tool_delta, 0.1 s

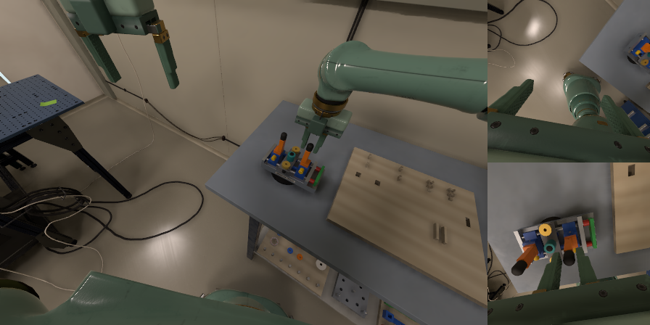R 187 357 343, 1 100 0, 84 -1 -55, 25. L -186 155 323, 0 100 0, 98 0 -19, 110. Base. Camera 513, 0 78 62, 100 0 0

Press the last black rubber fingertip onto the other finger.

R500500499500500500507 L500500500 B500500500
